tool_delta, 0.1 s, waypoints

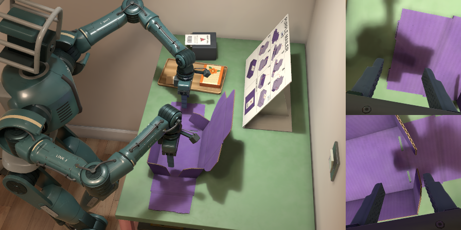R -40 1281 1034, 1 100 2, -16 3 -99, 60. L 11 1353 1387, -1 100 -6, -16 -6 -99, 60. Base. Camera 1391, -2 72 69, 100 3 0

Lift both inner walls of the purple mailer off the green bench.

R497564501500500500500 L499499501499500500500 B500500500
